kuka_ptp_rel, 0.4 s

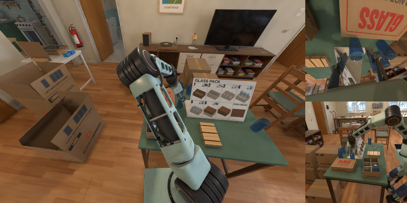R joints -41 49 -55 99 17 41 -117, 575 -103 111, 12 -45 -88, 97 26 0, 69. Torso joints 308. Base. Camera 1 133 666, 70 -2 -72, -3 -100 0

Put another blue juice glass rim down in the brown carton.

PTP_REL {A1 2.78, A2 3.70, A3 2.13, A4 0.06, A5 3.24, A6 -3.78, A7 -1.91}
GRIP(65.7)
SET_torso({t1 1.5})
